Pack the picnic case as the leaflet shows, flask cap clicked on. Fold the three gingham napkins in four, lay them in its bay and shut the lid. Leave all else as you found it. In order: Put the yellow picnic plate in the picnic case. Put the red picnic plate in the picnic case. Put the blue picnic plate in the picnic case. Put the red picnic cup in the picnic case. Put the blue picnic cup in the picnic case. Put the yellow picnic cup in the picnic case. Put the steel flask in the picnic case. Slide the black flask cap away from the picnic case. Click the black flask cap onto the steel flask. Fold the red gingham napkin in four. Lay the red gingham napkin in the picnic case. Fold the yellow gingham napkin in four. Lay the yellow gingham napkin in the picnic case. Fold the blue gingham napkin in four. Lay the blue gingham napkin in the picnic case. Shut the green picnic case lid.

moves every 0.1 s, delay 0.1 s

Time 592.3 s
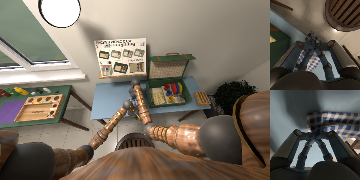C557 R501728375494600500444496417005t500487675i511501673m502511673r492498672e531665274 L511728324531595503486508401002t500511674i511499675m502489674r491501673e423670241

R492505497500498499500 L494506498499496504500
R494504497 L495505498499497503500
R496503498 L497503498499497502500
R497502499 L498502499499498502500
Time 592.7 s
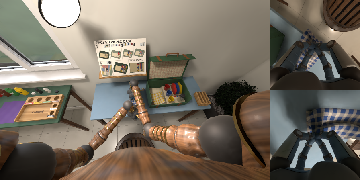C557 R497731374495600499446497416005t500487675i511501673m502511673r492498672e530665274 L507731323525597503492505400002t500511674i511499675m502489674r491501673e423670241

R499501499 L499501499
hold
hold
hold
hold
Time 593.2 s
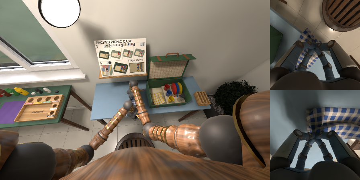C557 R496732374495600500446497416005t500487675i511501673m502511673r492498672e530665274 L507732323524597502493504400002t500511674i511499675m502489674r491501673e423670241

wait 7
Re504500504
Re508501505
Re509501505
Re508501505
